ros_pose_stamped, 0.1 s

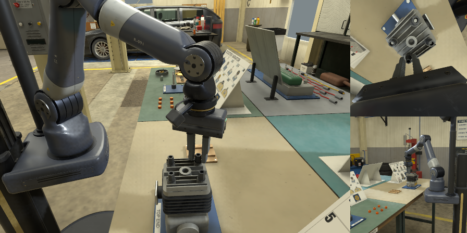R 405 -338 190, -1 0 -100, -78 62 0, 21. Base. Camera 243 -713 505, 25 86 -46, 96 -29 -3
pose: {position: {x: 0.4050, y: -0.3376, z: 0.1900}, orientation: {x: 0.434, y: -0.901, z: 0.000, w: 0.004}}
gripper: {position: 0.0206}
base: {forward: 0.0000, left: 0.0000, turn_left: 0.000}

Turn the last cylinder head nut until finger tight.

pose: {position: {x: 0.4053, y: -0.3370, z: 0.1895}, orientation: {x: 0.632, y: -0.775, z: -0.003, w: 0.003}}
